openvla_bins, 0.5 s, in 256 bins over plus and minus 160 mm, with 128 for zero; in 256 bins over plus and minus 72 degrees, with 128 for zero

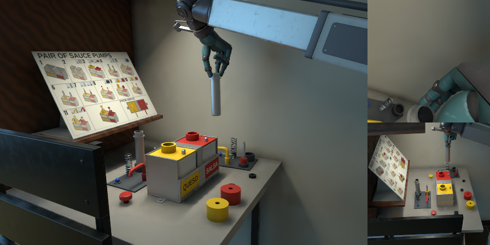R 105 -166 946, 4 97 23, 79 -17 59, 24, tips 15 26 122, 24 65 123, 6 66 122, -8 28 65, -17 31 57. Base. Camera 388, -3 -98 -22

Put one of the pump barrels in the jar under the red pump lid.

69 157 104 128 120 126 25 128 128 128 128 128 128 128 128 128 128 128 128 128 128 128 128 128 128
